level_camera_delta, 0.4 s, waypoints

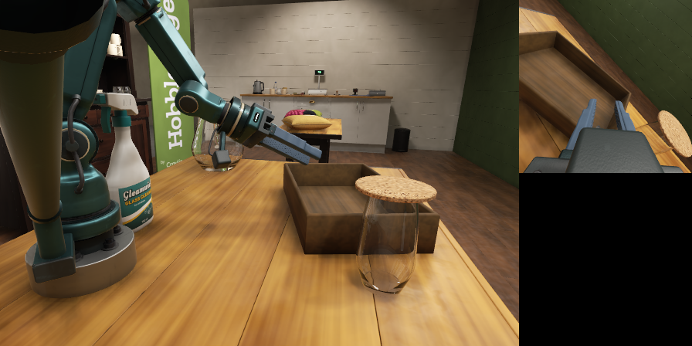R 92 124 563, 88 45 17, 38 -44 -81, 30. Camera 282, 0 27 96, 100 -1 0

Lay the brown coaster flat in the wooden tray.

R511513427448521480497
